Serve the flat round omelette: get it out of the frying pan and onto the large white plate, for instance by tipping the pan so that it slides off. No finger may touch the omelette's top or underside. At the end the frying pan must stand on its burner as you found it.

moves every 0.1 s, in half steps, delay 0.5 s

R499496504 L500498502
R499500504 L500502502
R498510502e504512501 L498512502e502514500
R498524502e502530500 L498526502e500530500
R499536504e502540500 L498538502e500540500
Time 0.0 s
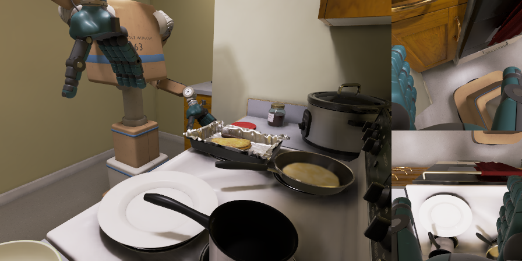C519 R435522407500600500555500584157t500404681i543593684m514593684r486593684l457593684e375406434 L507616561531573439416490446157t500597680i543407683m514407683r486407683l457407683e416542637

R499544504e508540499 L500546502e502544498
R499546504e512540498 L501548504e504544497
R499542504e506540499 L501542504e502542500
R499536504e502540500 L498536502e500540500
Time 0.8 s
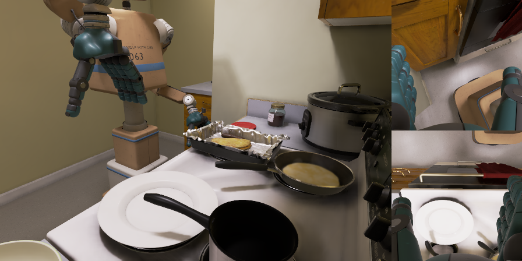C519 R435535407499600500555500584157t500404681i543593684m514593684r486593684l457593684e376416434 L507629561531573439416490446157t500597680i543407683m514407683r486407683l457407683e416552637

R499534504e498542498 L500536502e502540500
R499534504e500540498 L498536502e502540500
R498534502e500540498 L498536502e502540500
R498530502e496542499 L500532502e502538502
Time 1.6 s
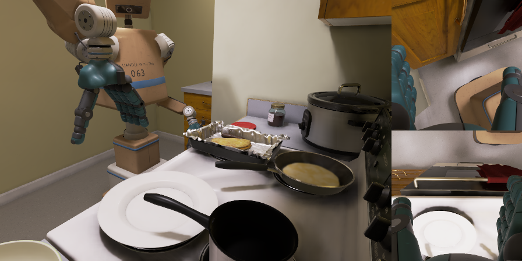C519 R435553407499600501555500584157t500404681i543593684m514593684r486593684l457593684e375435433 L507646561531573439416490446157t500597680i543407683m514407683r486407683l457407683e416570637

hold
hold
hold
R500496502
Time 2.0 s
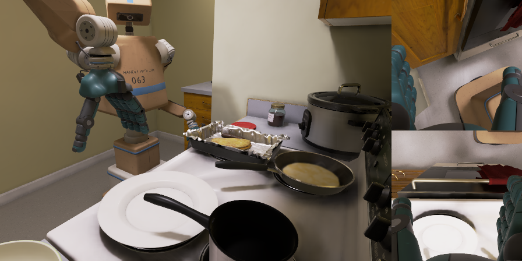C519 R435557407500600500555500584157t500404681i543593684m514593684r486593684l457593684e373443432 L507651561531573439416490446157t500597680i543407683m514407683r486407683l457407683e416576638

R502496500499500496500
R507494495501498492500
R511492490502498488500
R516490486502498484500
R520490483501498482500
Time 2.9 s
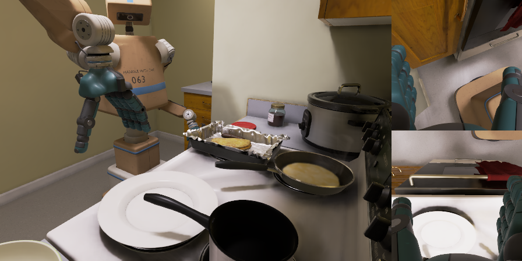C519 R437556406505600501554496584157t500404681i543593684m514593684r486593684l457593684e369446430 L507651561531573439416490446157t500597680i543407683m514407683r486407683l457407683e417576638

R533490475504498469500
R535492477502498469500
R533496477502498469500
R533496479502498471500e477582481
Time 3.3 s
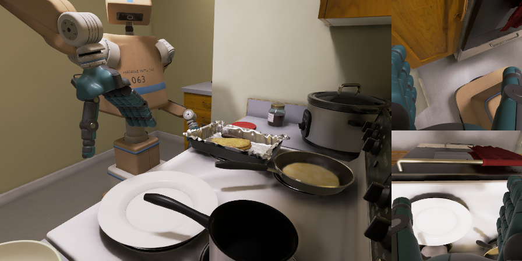C519 R443555401522597504550485585157t500404681i543593684m514593684r486593684l457593684e358456425 L507651561531573439416490446157t500597680i543407683m514407683r486407683l457407683e417576638

R534496483502498471500e481596482
R535500487502498473500e486592486
R531500490503498477500
R529500492501498480500
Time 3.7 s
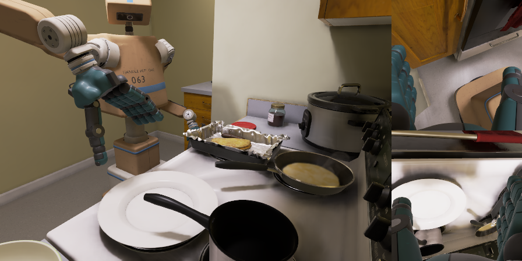C519 R451553395543590508543472586157t500404681i543593684m514593684r486593684l457593684e348474419 L507651561531573439416490446157t500597680i543407683m514407683r486407683l457407683e417576638

R525500494502500484500
R520500499502500488500
R514500500501500490500 L498498502
R508498501
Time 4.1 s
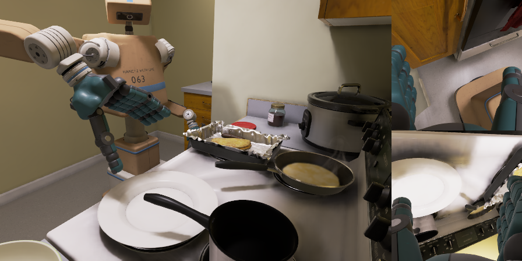C519 R459553390561579511534462586157t500404681i543593684m514593684r486593684l457593684e344492415 L507651561531573439416490446157t500597680i543407683m514407683r486407683l457407683e417576638

hold
R500496502500500498500
hold
hold
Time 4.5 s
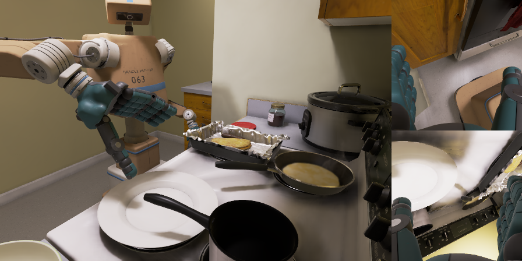C519 R465554388570570513528456585157t500404681i543593684m514593684r486593684l457593684e344506414 L507651561531573439416490446157t500597680i543407683m514407683r486407683l457407683e417576638

hold
hold
R497494506
R497492506
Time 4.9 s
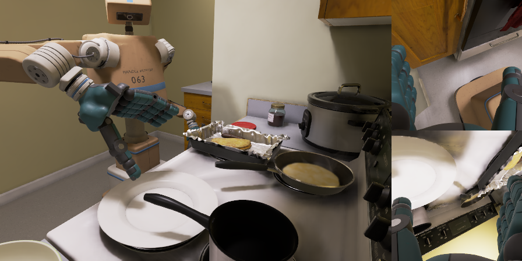C519 R467554388572568513527455585157t500404681i543593684m514593684r486593684l457593684e344509414 L507651561531573439416490446157t500597680i543407683m514407683r486407683l457407683e417576638

R497492506
hold
hold
R524500499498494500500t500501500i500499500m500499500r500499500l500499500
R551502493496486499500t500507500i500493500m500493500r500493500l500493500
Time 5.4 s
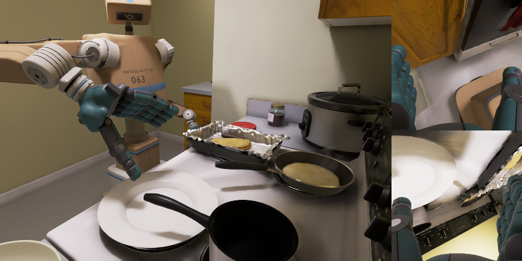C519 R467554388572568513527455585157t500404681i543593684m514593684r486593684l457593684e344508414 L507651561531573439416490446157t500597680i543407683m514407683r486407683l457407683e417576638

R573504488494482499500t500511500i500488500m500488500r500488500l500488500
R583502486492480499500t500511500i500489500m500489500r500489500l500489500
R589500487492478499500t500510499i500489500m500489500r500489500l500489500
R593502489492476499500t500509499i500489500m500489500r500489500l500489500
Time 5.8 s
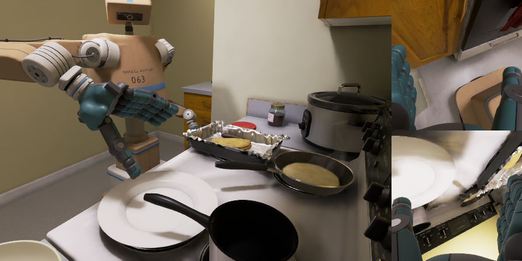C519 R466553388572568513527455585157t500404681i543593684m514593684r486593684l457593684e344507414 L507651561531573439416490446157t500597680i543407683m514407683r486407683l457407683e417576638

R593502489492476499500t500509499i500490499m500490499r500490499l500490499
R589502487492478499500t500510499i500490499m500490499r500490499l500490499
R579500489492480499500t500511500i500489500m500489500r500489500l500489500
R569500490492484499500t500511500i500488500m500488500r500488500l500488500
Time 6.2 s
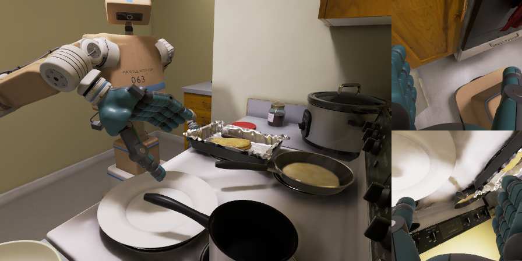C519 R481555385571568520515459590143t500413681i543582684m514582684r486582684l457582684e365534410 L507651561531573439416490446157t500597680i543407683m514407683r486407683l457407683e417576637

R555498492494488499500t500511500i500488500m500488500r500488500l500488500
R544498494494490499500t500511500i500488500m500488500r500488500l500488500
R524498499t500511500i500488500m500488500r500488500l500488500
R506496501498500500500t500511500i500489500m500489500r500489500l500489500
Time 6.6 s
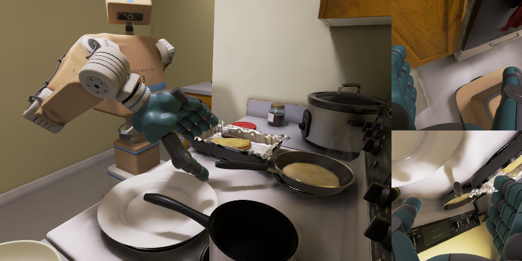C519 R501556381567569529497463593120t500424681i543569683m514569683r486569683l457569683e397541410 L507651561531573439416490446157t500597680i543407683m514407683r486407683l457407683e416576638

Rt500511500i500495500m500495500r500495500l500495500
Rt500511500i500496500m500496500r500496500l500496500
Rt500503500
Rt500510498i500493499m500493499r500493499l500493499
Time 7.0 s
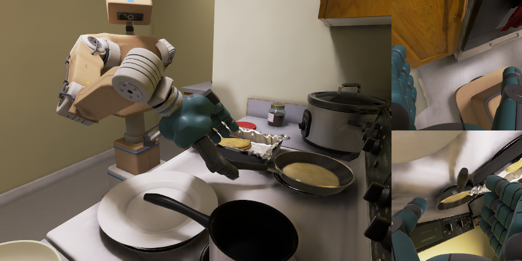C519 R514557379563569535485467593095t500435681i543556684m514556684r486556684l457556684e416536412 L507651561531573439416490446157t500597680i543407683m514407683r486407683l457407683e416576637

Rt500504500i500499500m500499500r500499500l500499500
R507502509500500498500t500509500i500495500m500495500r500495500l500495500
R522514515501500496500t500512500i500491500m500491500r500491500l500491500
R538524523505502491500t500512500i500489500m500489500r500489500l500489500
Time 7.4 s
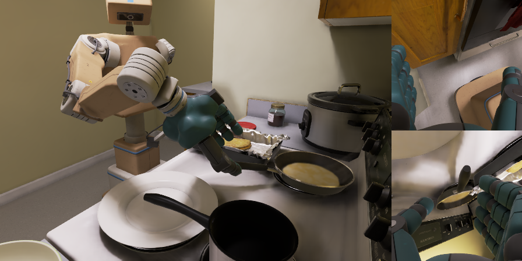C519 R515557379563570534485467593074t500446681i543546684m514546684r486546684l457546684e417536412 L507651561531573439416490446157t500597680i543407683m514407683r486407683l457407683e416576637

R548528528507502489500t500503500i500499500m500499500r500499500l500499500
R551532529505500489500t500511497i500496499m500496499r500496499l500496499
R551534529505500489500t500504500i500497500m500497500r500497500l500497500
R551534529505502489500t500506499i500497500m500497500r500497500l500497500
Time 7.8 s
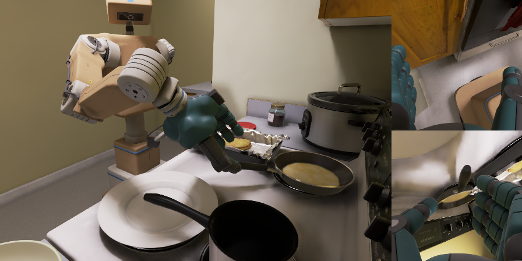C519 R516557379563569534485468593064t500453680i543543683m514543683r486543683l457543683e417536412 L507651561531573439416490446157t500597680i543407683m514407683r486407683l457407683e416576638

R548534528503502492500t500513497i500494499m500494499r500494499l500494499
R542532526t500501500i500499500m500499500r500499500l500499500
R536526523500502498500t500507499i500496500m500496500r500496500l500496500
R529520520t500495502i500501501m500501501r500501501l500501501
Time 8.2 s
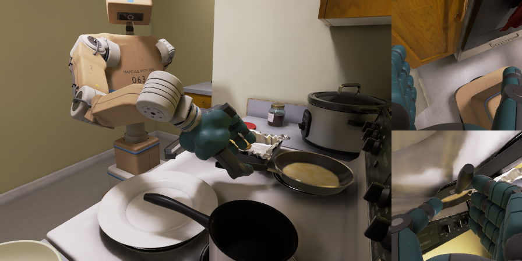C519 R526564384568563537483465592048t500462680i543535683m514535683r486535683l457535683e422540416 L507651561531573439416490446157t500597680i543407683m514407683r486407683l457407683e416576637

R521516517
R512510510
R503502506
hold
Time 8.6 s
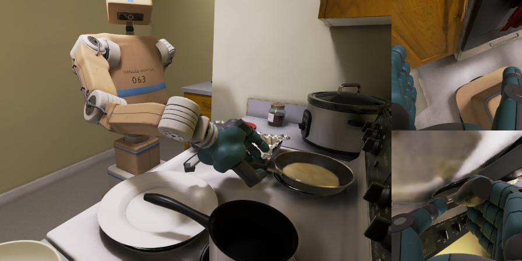C519 R537573390572558538482463591034t500470678i543530683m514530683r486530683l457530683e429543421 L507651561531573439416490446157t500597680i543407683m514407683r486407683l457407683e416576637

hold
hold
hold
R496496501
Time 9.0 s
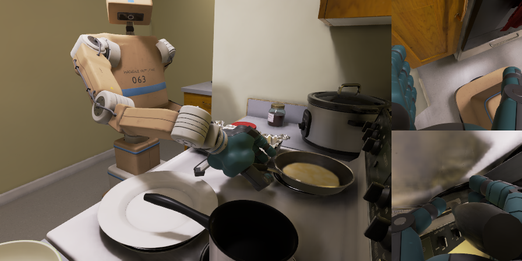C519 R542577393572558538482463591038t500467680i543530684m514530684r486530684l457530684e433544424 L507651561531573439416490446157t500597680i543407683m514407683r486407683l457407683e416576637

hold
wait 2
R499494504t500505500i500494500m500494500r500494500l500494500
R501490504t500511500i500489500m500489500r500489500l500489500
Rt500512500i500488500m500488500r500488500l500488500
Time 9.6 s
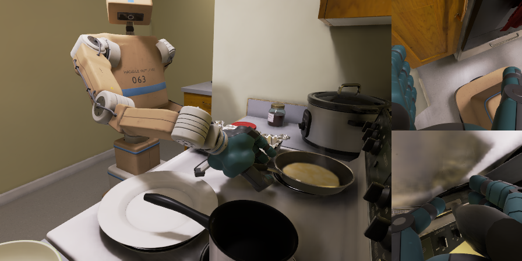C519 R542577393572558537482463591039t500466680i543531684m514531684r486531684l457531684e433544424 L507651561531573439416490446157t500597680i543407683m514407683r486407683l457407683e416576638

Rt500512500i500488500m500488500r500488500l500488500
Rt500510500i500495500m500495500r500495500l500495500
Rt500501500i500499500m500499500r500499500l500499500
Rt500508496i500497498m500497498r500497498l500497498
R496494503t500516493i500493497m500493497r500493497l500493497
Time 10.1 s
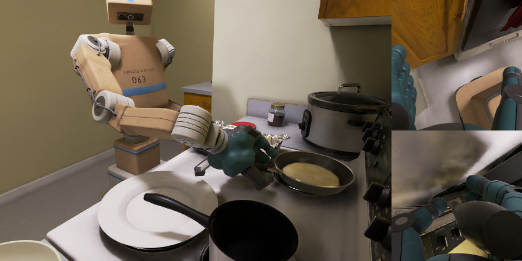C519 R542577393572558537482463591027t500471680i543524684m514524684r486524684l457524684e433544423 L507651561531573439416490446157t500597680i543407683m514407683r486407683l457407683e416576638

R496482503501500494500t500520490i500491496m500491496r500491496l500491496
R496468503502500488500t500520491i500491497m500491497r500491497l500491497
R494454501502500486500t500519491m500491496r500491496
R494444503502498486500i500491496m500490496r500490496
R498438502500498486500t500519491l500491496
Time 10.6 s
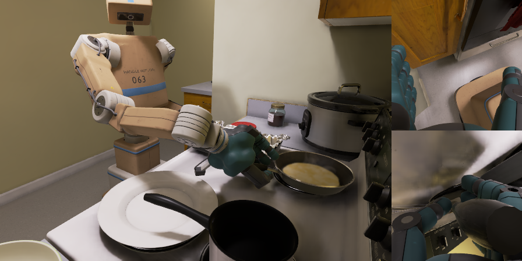C519 R542577393572558537482463591014t500478681i543517684m514517684r486518684l457517684e433544423 L507651561531573439416490446157t500597680i543407683m514407683r486407683l457407683e416576638

R499446504500500486500
R499466504
hold
R498492502
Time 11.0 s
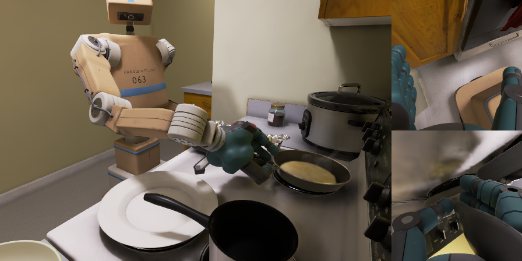C519 R542572393576553538480463591009t500481678i543516683m514516683r486516683l457516683e430545423 L507651561531573439416490446157t500597680i543407683m514407683r486407683l457407683e416576638

hold
R499492504501500494500
hold
R486492504501500494500
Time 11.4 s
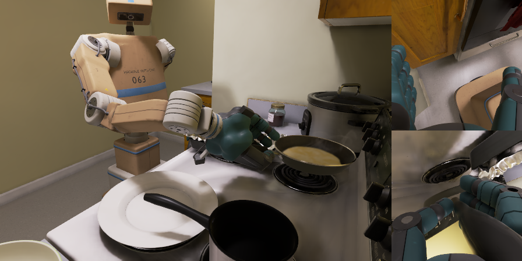C519 R542562393579548538478464591009t500481678i543516683m514516683r486516683l457516683e428545421 L507651561531573439416490446157t500597680i543407683m514407683r486407683l457407683e416576638

R470488504
R450484505501502494500
R436480507
R422478509501502496500
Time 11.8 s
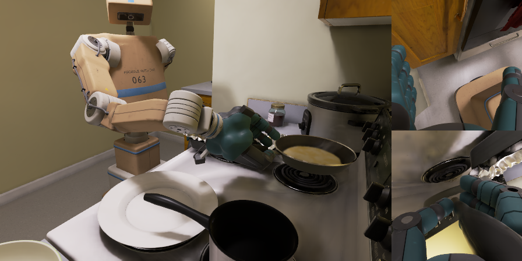C519 R542562393579548538477464591009t500481678i543516683m514516683r486516683l457516683e428545421 L507651561531573439416490446157t500597680i543407683m514407683r486407683l457407683e416576638

R413476510501502496500t500518492i500491496
R407478511503500495500
R404480509505500495500
R404484507507500495500
